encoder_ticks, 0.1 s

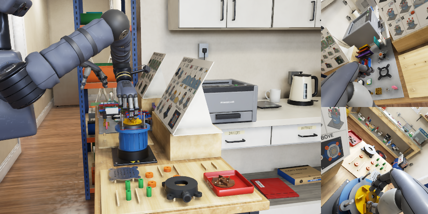R joints 122 1 -127 87 123 -100 172, 475 -80 171, 0 -4 -100, -27 -96 4, 19, tips 14 29 124, 24 64 125, 6 63 125, -10 42 56, -22 42 51. L joints 66 71 -41 126 70 -91 47, 471 305 240, 0 0 -100, -100 0 0, 96, tips 15 12 123, 21 -106 124, 4 -106 125, -13 -107 122, -28 -104 102. Torso joints 635. Base. Camera -62 -1149 446, 52 83 -20, 85 -53 -1
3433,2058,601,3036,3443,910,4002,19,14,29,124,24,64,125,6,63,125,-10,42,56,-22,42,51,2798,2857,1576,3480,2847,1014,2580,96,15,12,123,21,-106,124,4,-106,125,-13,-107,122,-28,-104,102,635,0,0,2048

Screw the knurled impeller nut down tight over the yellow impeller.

3445,2067,615,3091,3373,933,3923,23,14,27,124,24,66,125,6,66,125,-10,42,57,-22,41,51,2798,2856,1576,3480,2847,1013,2580,96,15,12,123,21,-106,124,4,-106,125,-13,-107,122,-28,-104,102,635,0,0,2048
